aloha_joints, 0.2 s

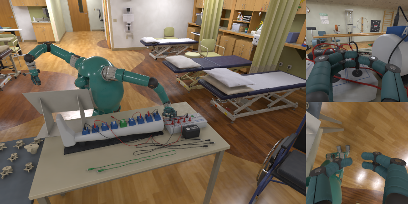R joints 115 97 -98 120 -71 83 -48, 370 -342 259, -1 2 -100, 0 -100 -2, 19, tips 0 -18 130, 12 17 131, -12 18 130. L joints -49 64 -60 64 -68 -112 -69, -175 702 102, 75 66 6, 67 -74 -7, 2, tips 0 11 128, 12 -8 130, -12 -9 129. Torso joints 475. Base. Camera 865 1336 912, -69 -54 -49, -63 78 2
[-0.853, 1.116, -1.039, 1.111, -1.191, -1.963, -1.199, 0.02, 0.000, 0.011, 0.128, 0.012, -0.008, 0.130, -0.012, -0.009, 0.129, 1.999, 1.701, -1.715, 2.092, -1.243, 1.441, -0.839, 0.15, 0.000, -0.018, 0.130, 0.012, 0.017, 0.131, -0.012, 0.018, 0.130, 0.475, 0.000, 0.000, 0.000]

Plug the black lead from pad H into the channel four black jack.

[-0.842, 1.110, -1.039, 1.099, -1.191, -1.954, -1.199, 0.00, 0.000, -0.004, 0.117, 0.012, 0.006, 0.121, -0.012, 0.005, 0.121, 1.999, 1.700, -1.715, 2.091, -1.243, 1.441, -0.839, 0.15, 0.000, -0.019, 0.130, 0.012, 0.017, 0.131, -0.012, 0.018, 0.130, 0.475, 0.000, 0.000, 0.000]
